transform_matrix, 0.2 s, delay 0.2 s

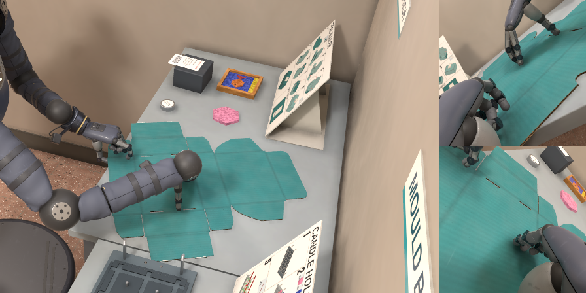R 578 -170 775, 3 3 -100, 14 99 4, 96, tips 15 -13 123, 21 106 124, 4 106 125, -13 107 122, -28 104 102. L 416 -16 760, 40 -13 -91, -86 28 -42, 35, tips 16 -13 111, 15 -82 112, 6 -44 74, -10 -41 66, -22 -39 59. Base. Camera 376 -1282 1838, 21 76 -62, 98 -18 11
right matrix: -0.990 0.136 0.034 0.578 0.137 0.990 0.033 -0.170 -0.029 0.038 -0.999 0.775; gripper: 0.096; thumb: 0.015 -0.013 0.123; index: 0.021 0.106 0.124; middle: 0.004 0.106 0.125; ring: -0.013 0.107 0.122; little: -0.028 0.104 0.102
left matrix: -0.307 -0.861 0.404 0.416 -0.952 0.280 -0.126 -0.016 -0.005 -0.424 -0.906 0.760; gripper: 0.035; thumb: 0.016 -0.013 0.111; index: 0.015 -0.082 0.112; middle: 0.006 -0.044 0.074; ring: -0.010 -0.041 0.066; little: -0.022 -0.039 0.059
base: 0.000 0.000 0.000

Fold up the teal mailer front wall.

right matrix: -0.991 0.135 0.002 0.577 0.135 0.991 0.000 -0.170 -0.002 0.000 -1.000 0.749; thumb: 0.014 -0.006 0.125; middle: 0.000 0.114 0.125
left matrix: -0.307 -0.906 0.290 0.441 -0.952 0.294 -0.090 -0.033 -0.004 -0.304 -0.953 0.795; gripper: 0.036; little: -0.022 -0.040 0.059
